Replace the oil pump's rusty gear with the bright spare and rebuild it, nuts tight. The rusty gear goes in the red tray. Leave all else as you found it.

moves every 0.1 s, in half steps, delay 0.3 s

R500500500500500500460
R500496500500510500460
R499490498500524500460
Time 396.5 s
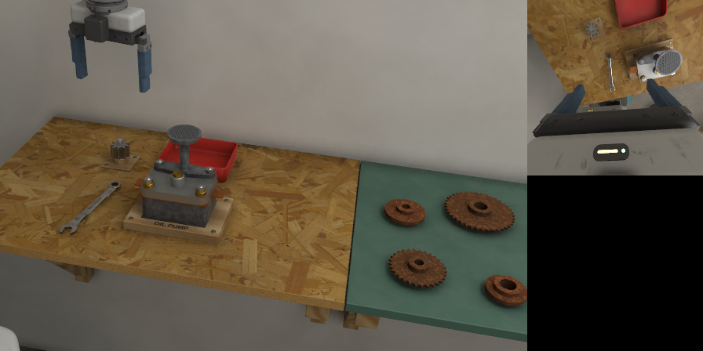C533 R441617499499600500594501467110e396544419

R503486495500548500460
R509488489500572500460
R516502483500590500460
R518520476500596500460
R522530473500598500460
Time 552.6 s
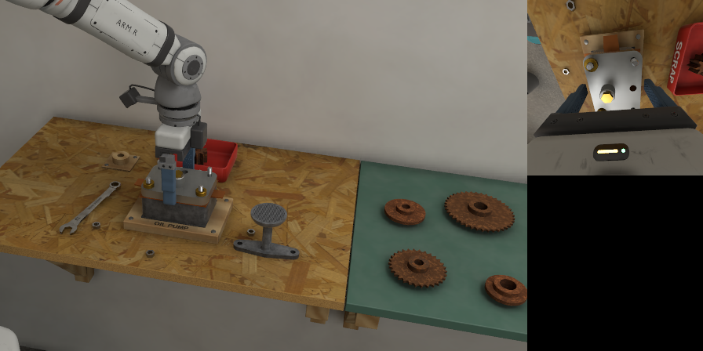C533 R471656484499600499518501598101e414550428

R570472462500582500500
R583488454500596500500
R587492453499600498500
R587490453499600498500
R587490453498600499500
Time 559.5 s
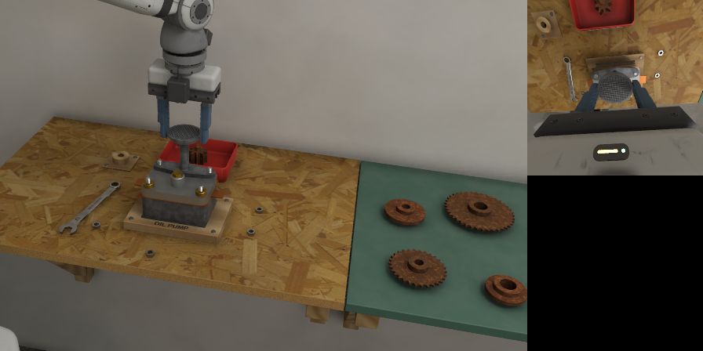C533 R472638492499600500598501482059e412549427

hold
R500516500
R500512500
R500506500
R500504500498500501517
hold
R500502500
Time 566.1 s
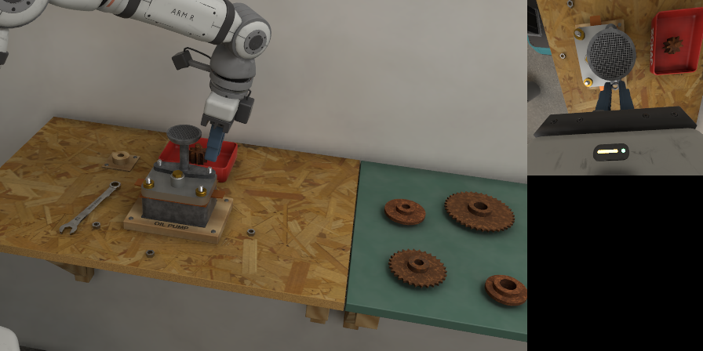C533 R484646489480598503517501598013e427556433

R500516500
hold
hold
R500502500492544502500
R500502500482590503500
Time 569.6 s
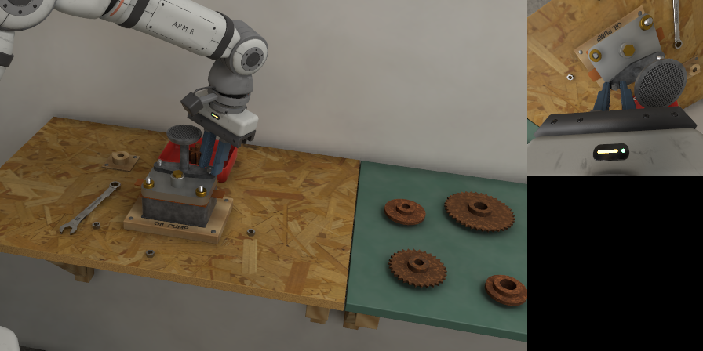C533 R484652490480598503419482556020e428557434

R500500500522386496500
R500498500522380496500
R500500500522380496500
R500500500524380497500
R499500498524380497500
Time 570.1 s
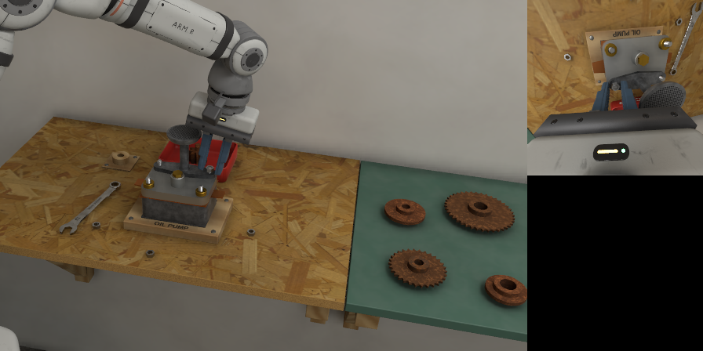C533 R484652490480598503402480494020e428557434

R499498498524380496500
R500498500524380496500
R500500500522380496500
R500502500522380496500
R498500501522380496500
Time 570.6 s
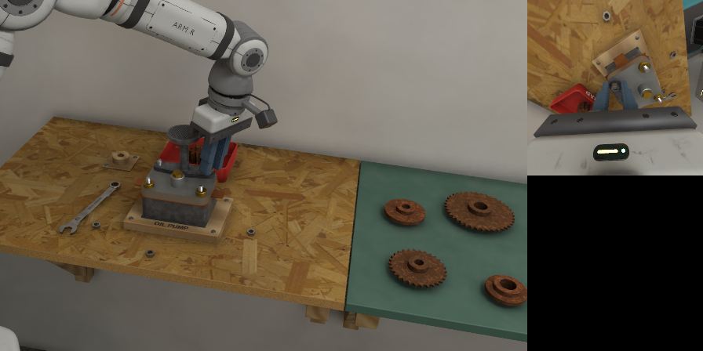C533 R483652490480598503459495409020e428557434

R500498500522382498500
R500498500522382498500
R500500500524380496500
R500500500524380496500
R500500500524380496500
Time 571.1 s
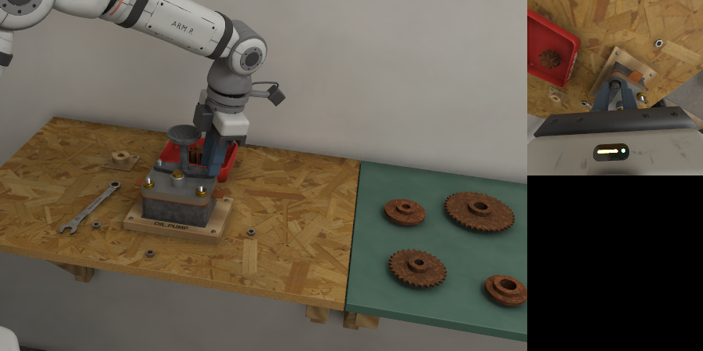C533 R483652490480598503560514421020e428557434

R500500500522380496500
R500498500522380496500
R500498500522380498500
R500500500524380497500
R500500500524380496500
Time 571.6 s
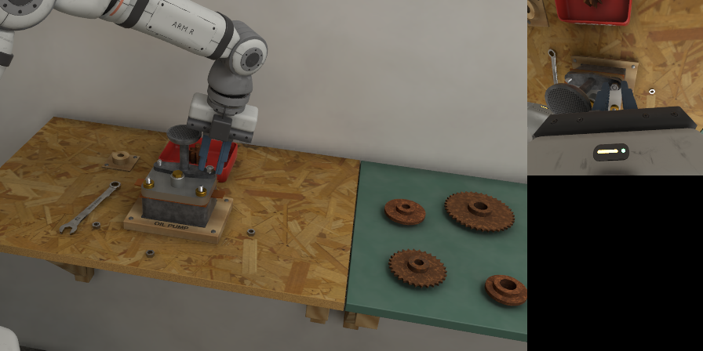C533 R483652490481598503596519519020e428557434

R500500500524382496500
R500500500522388496490
R500500500514428498500
R500498500506472498500
hold
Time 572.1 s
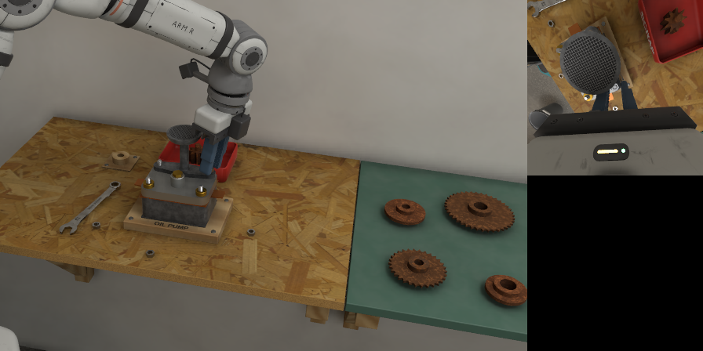C533 R483652490480598503529503596020e428557434

R500498500500500500500
hold
hold
R500500500492546500500
R500500500482592503500
R500500500478614504500
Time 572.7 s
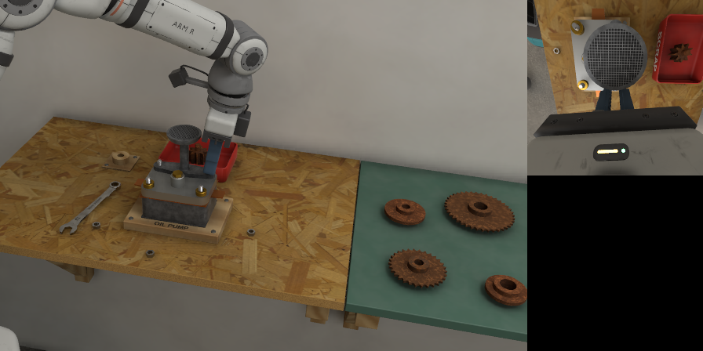C533 R483652490480598503507499600013e428557434

R500500500478614504500
R500500500478614504500
R500500500478614504500
R500500500478616504500
R501500502476616504500
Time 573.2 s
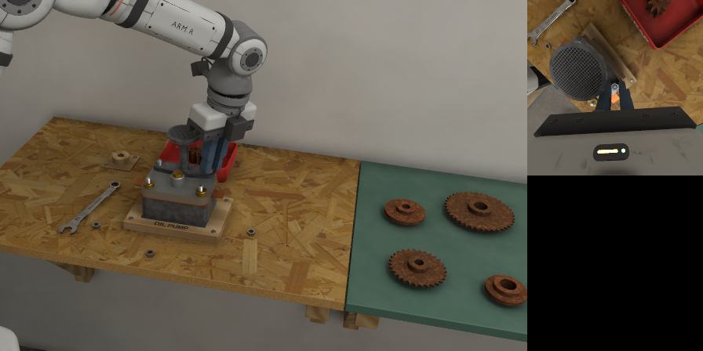C533 R483652490480598503583515553013e428557434

R501500502476616504500
R501500502478614504500
R500500500478614504500
R500500500478614504500
R500500500478616504500
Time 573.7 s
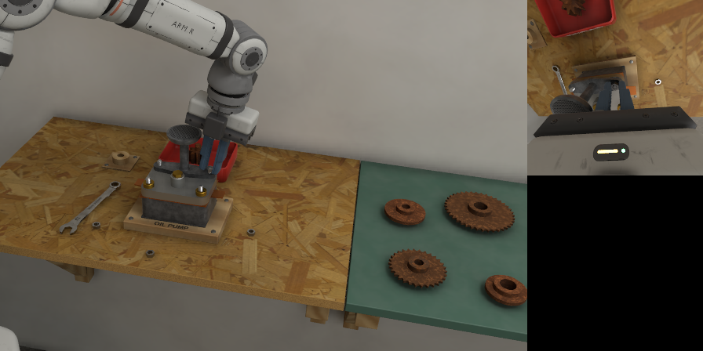C533 R483652490481598503586518453013e428557434

R500500500478616504500
R500500500478616504500
R500500500478614504500
R500500500478614504500
R500500500478614504500
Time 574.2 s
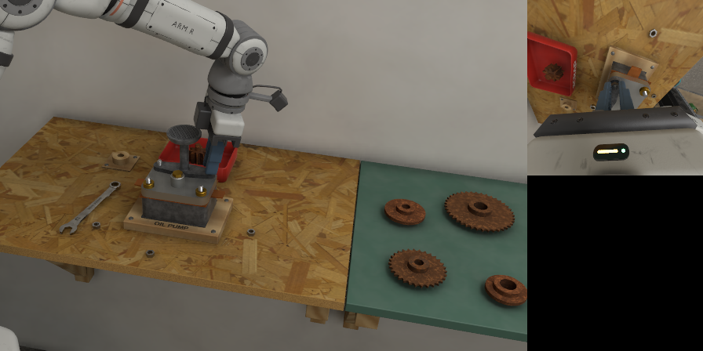C533 R483652490480598503502503400013e428557434

R500500500478614502500
R500500500478616502500
R500500500478616504500
R500500500478614504500
R500500500476614504500
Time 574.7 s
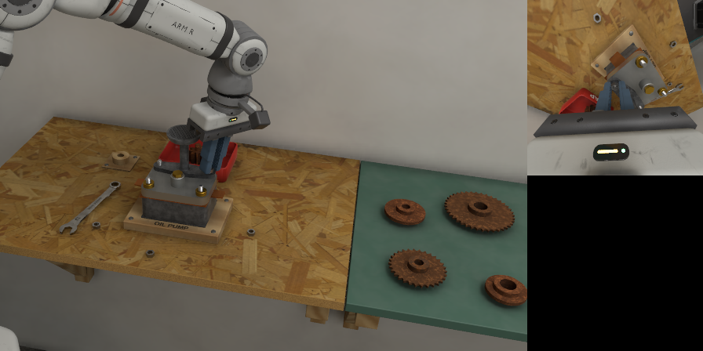C533 R483652490481598503416485447013e428557434

R500500500478612504500
R500500500482592503500
R500500500488568503507
R500502500492538502500
hold
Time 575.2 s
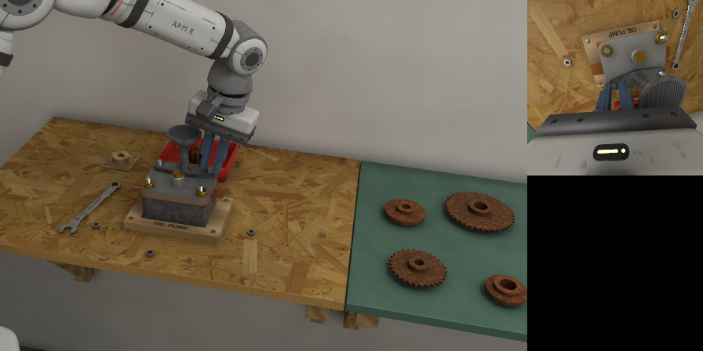C533 R483652490481598503411481541013e428557434

hold
R500498500502492499500
R500498500510452499500
R500500500518408497500
R500500500522384496500
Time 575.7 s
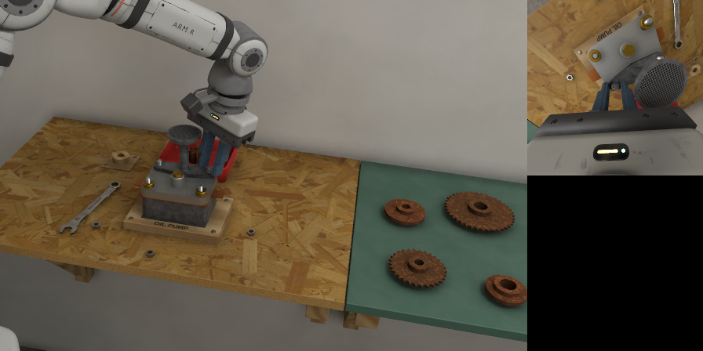C533 R483652490480598503418482555020e428557434

R500500500524380496500
R500498500524380496500
R499500498522382498500
R500500500522380498500
R500500500524380496500
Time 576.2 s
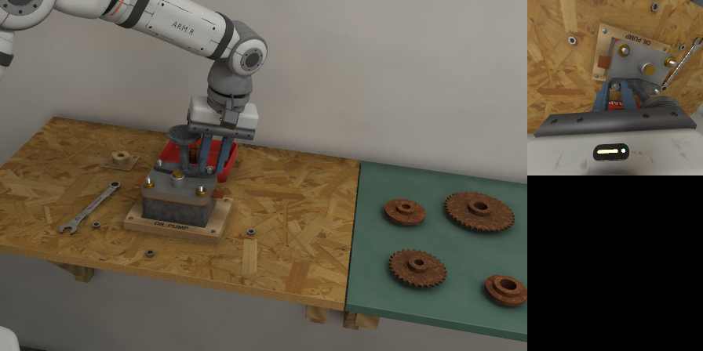C533 R483652490480598503409483462020e428557434

R500498500524380496500
R500498500522380496500
R500500500522380496500
R500500500524382497500
R499500498524382497500
